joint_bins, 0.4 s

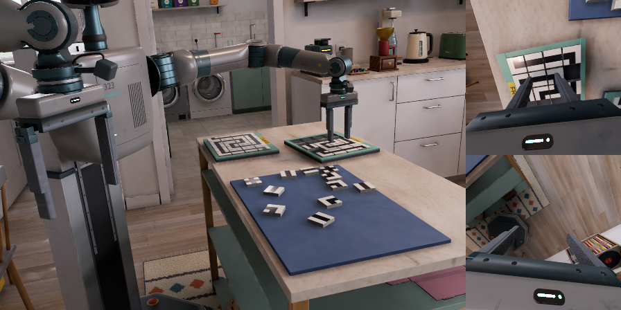R joints -7 114 17 123 -65 85 -143, 398 -450 259, 0 0 -100, 0 -100 0, 128. L joints 98 71 -107 81 -86 81 -35, 561 614 61, 0 0 -100, -70 -71 0, 60. Torso joints 658. Base. Camera 913 -889 509, -45 84 -31, 89 45 -7

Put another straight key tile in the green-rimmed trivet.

127 128 128 128 127 127 128 255 130 130 128 184 119 128 167 119 129 128 128 128
